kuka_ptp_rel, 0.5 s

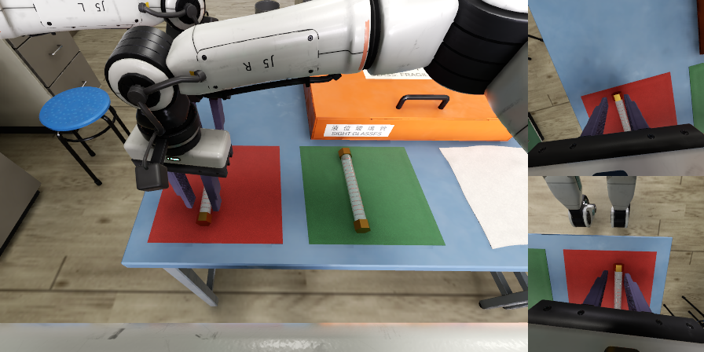R joints 99 -7 -99 86 -80 81 -81, 364 111 65, 0 0 -100, 13 99 -1, 38. L joints 102 22 -111 77 -75 77 44, 536 120 63, 0 0 -100, -14 -99 0, 38. Torso joints 303. Base. Head 0 55. Camera 142 0 461, 57 0 -82, 0 -100 0

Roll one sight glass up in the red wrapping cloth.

R: PTP_REL {A1 -1.23, A2 -6.96, A3 -0.41, A4 -8.84, A5 0.10, A6 0.51, A7 -1.20}
L: PTP_REL {A1 -0.86, A2 -0.48, A3 -0.06, A4 -2.18, A5 0.04, A6 0.01, A7 -1.62}
